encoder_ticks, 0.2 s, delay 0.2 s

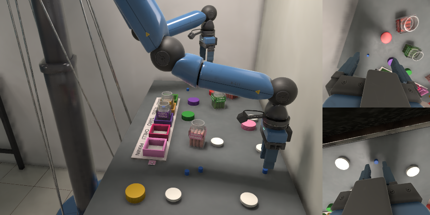R joints 29 24 58 0 -82 -9, 511 -455 50, 0 0 -100, -34 -94 0, 36. L joints -4 18 90 0 -108 4, 538 184 172, 0 0 -100, 0 -100 0, 94. Torso joints 804. Base. Camera 98 -992 541, 15 88 -45, 98 -18 -2
2379,2325,2707,2049,1112,1943,36,2003,2250,3072,2048,823,2093,94,804,0,0,2048

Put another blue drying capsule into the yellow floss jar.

2378,2341,2636,2049,1166,1944,36,2003,2250,3071,2048,823,2093,94,804,0,0,2048
